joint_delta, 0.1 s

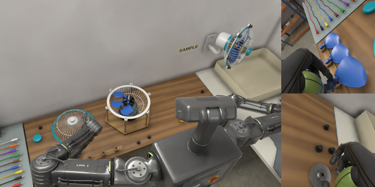R joints 93 98 -122 122 33 -48 74, 357 -457 28, 0 0 -100, 92 -40 0, 22, tips 16 21 107, 17 73 107, 6 44 74, -10 40 66, -22 39 60. L joints 98 69 -119 123 61 -102 145, 349 397 71, -5 0 -100, -2 -100 0, 0, tips 15 -37 124, 16 -56 125, 6 -44 69, -10 -40 61, -21 -40 55. Torso joints 404. Base. Camera -281 403 1222, 58 -31 -76, -41 -91 6

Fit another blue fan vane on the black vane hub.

R500500500500500500500501t500500500i499500500m500500500r500500500l500500500 L545418507475552490492500t501487495i502513495m500500497r500499497l500499498 B500500500
